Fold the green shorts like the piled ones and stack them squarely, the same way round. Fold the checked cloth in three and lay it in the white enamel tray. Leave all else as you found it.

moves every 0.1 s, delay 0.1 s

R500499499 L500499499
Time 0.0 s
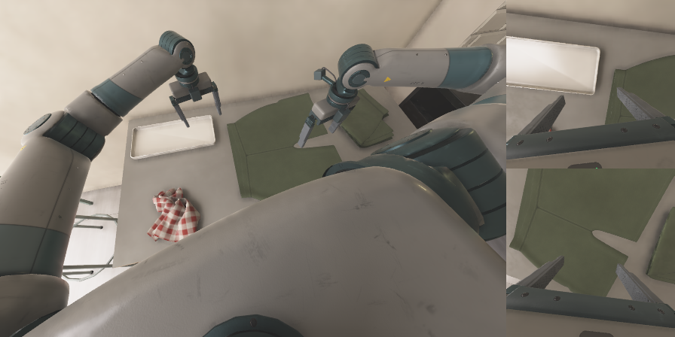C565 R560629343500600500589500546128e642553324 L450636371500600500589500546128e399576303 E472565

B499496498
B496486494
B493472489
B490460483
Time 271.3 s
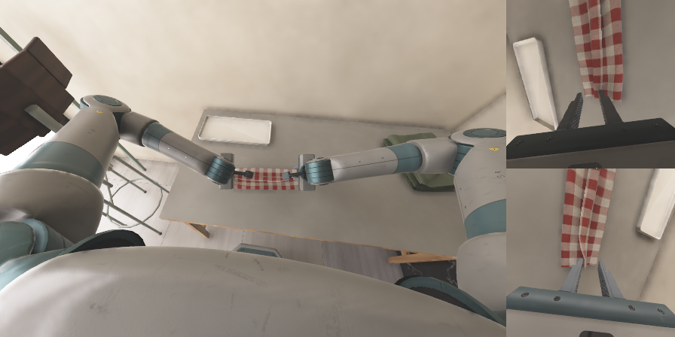C558 R549663346500588548500452588037e629575307 L477665349500587550500550413039e401578340 E508558

R500508497497500500500
R500508498497500500485
R500507497497500500500
R500507497497501500484
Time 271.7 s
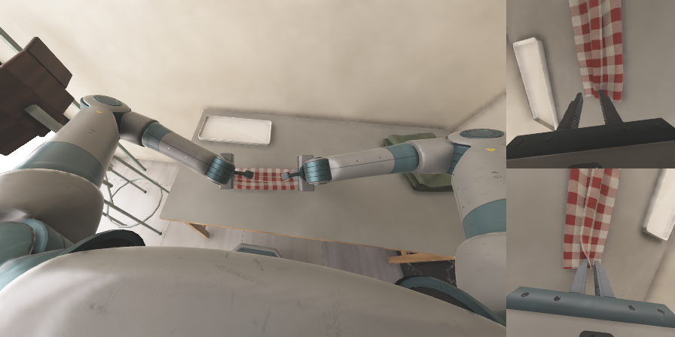C558 R549666346500589545500455589016e628576308 L477665349500587550500550413039e401578340 E508558

R500506496
R499504497498500500500
hold
hold
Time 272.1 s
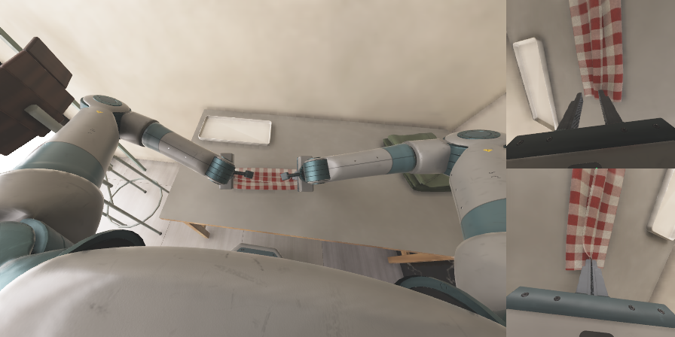C558 R549669345500591543500457591002e627577308 L477665349500587550500550413039e401578340 E508558

R500500499
hold
hold
hold
R500499499
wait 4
R500498500498500500500
R500496500495500500500
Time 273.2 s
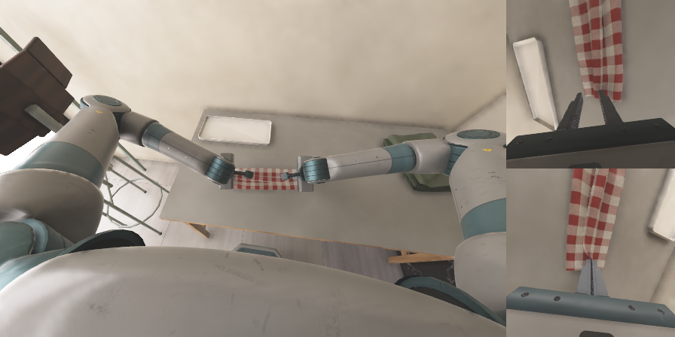C558 R549669345500591542500458591002e627577308 L477665349500587550500550413039e401578340 E508558

R500495501491500500500
R501494501488500500500
R501493502486500500500
R500492503485500501500e494478511
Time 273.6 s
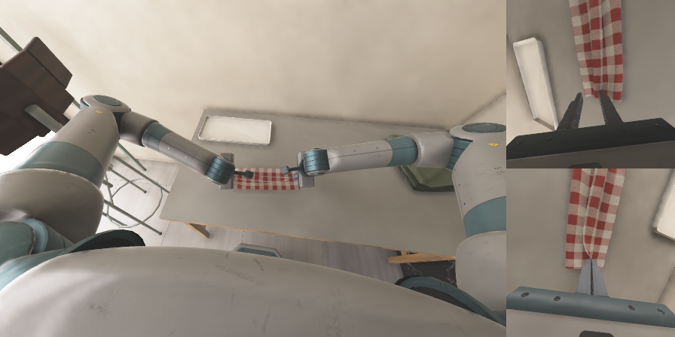C558 R549668345500595533500467595002e627573310 L477665349500587550500550413039e401578340 E508558

R500493503485500501500e492478512
R500494502484500500500e492482511
R500494502484500500500e491487510
R500494502485500500500e489490510
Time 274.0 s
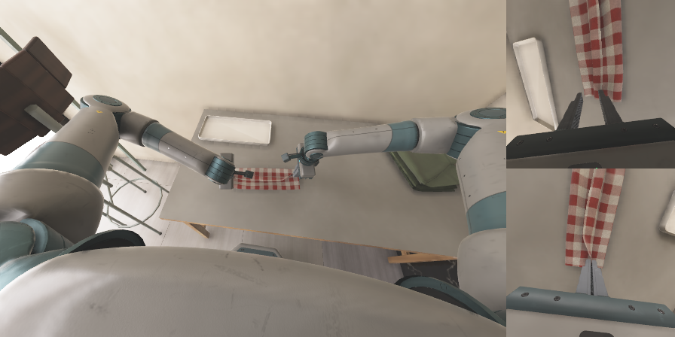C558 R549666346500599515500485599002e625566313 L477664349500587550500550413039e401578339 E508558

R500495502485500500500
R500496502485500500500
R500496502485500500500
R500496503485500500500
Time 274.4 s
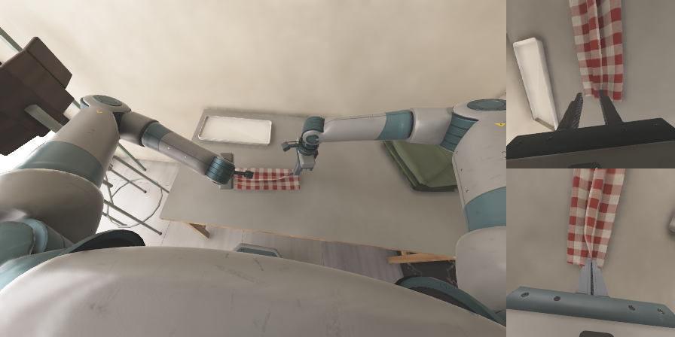C558 R550664347500600498500502600002e621564316 L477665349500587550500550413039e401578339 E508558

R500497503485500500500
R500498502485500500500
R500499501485500500500
R500499501485500500500
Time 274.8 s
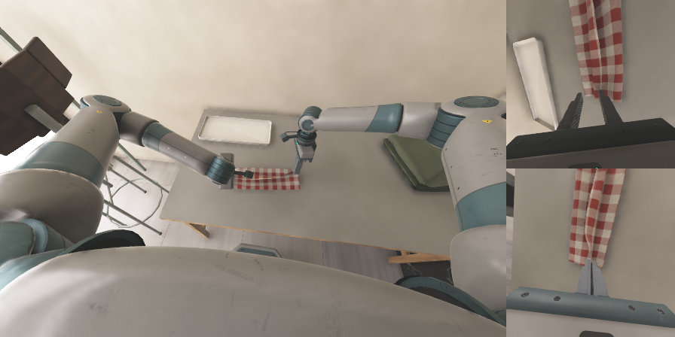C558 R550664348500598480500520598002e616564319 L477665349500587550500550413039e401578339 E508558

R500499502485500500500
R500500501485500500500
R500499501487500500500
R500499501489500500500
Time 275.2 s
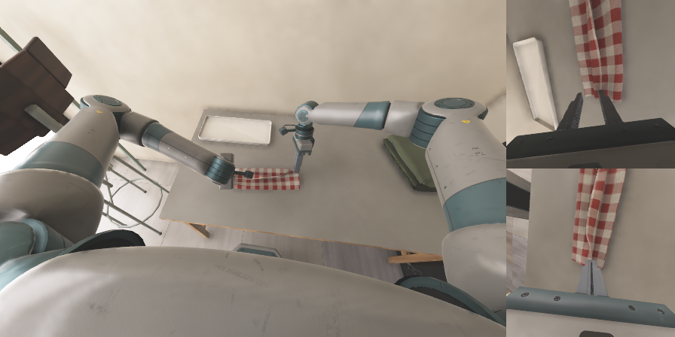C558 R550664349500593463500537593002e610567322 L477665349500587550500550413039e401578339 E508558

R500499500491500500500
R500499500493500500500
hold
hold
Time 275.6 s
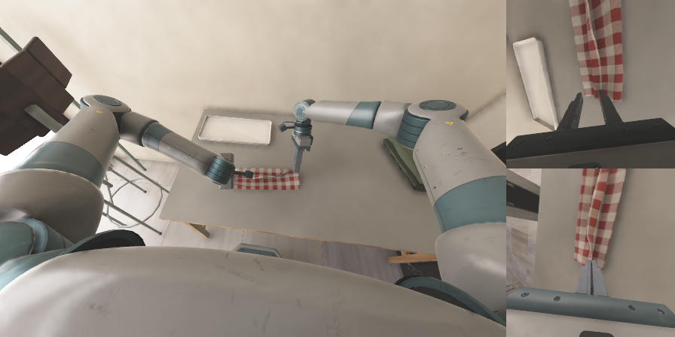C558 R550664350500589454500546589002e605570324 L477665349500587550500550413039e401578339 E508558

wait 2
L502498498
L504497496500500500503
L509496494499500500500
L512496493
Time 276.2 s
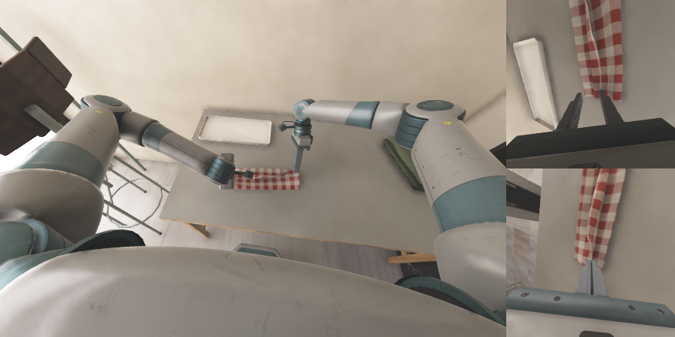C558 R550664350500588453500547588002e604570324 L477664349500587550500550413042e402578340 E508558

L514496494498500500500
L515497494498500500504
L515498495
L516498496e517501506
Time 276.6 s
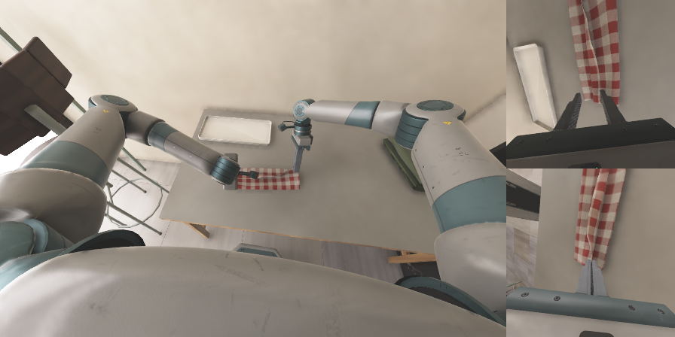C558 R550664350500588453500547588002e604570324 L482663347500588548500548412046e407579341 E508558

L516499496499500500500e517500506
L516499497498500500500
L516499498
L516499498498500500503
